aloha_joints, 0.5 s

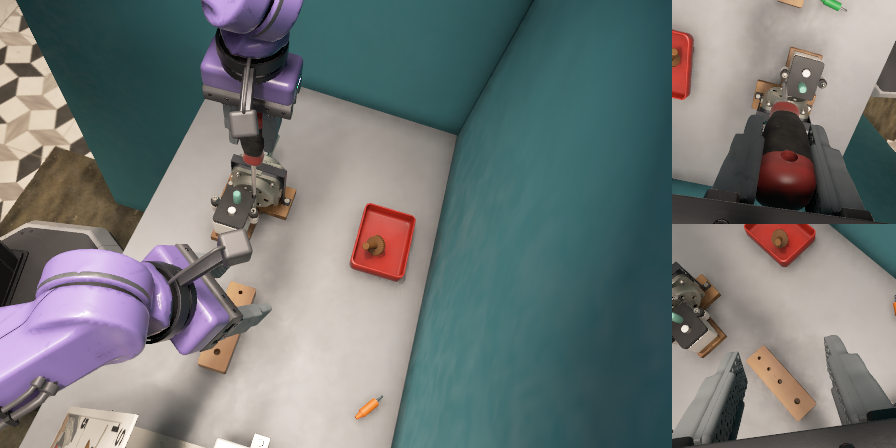R joints 106 61 84 101 82 71 -24, 592 -210 227, 42 41 -81, 70 -72 0, 60. L joints 130 -18 28 41 22 -106 147, 584 -25 270, 0 0 -100, -99 14 0, 32. Torso joints 746. Camera 640 -404 788, 9 46 -88, 99 6 13
[2.269, -0.307, 0.488, 0.724, 0.392, -1.843, 2.566, 0.34, 1.857, 1.065, 1.457, 1.762, 1.436, 1.240, -0.425, 0.64, 0.746]

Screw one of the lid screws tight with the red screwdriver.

[2.273, -0.306, 0.471, 0.805, 0.357, -1.737, 2.528, 0.01, 1.858, 1.063, 1.457, 1.761, 1.435, 1.241, -0.427, 0.64, 0.746]
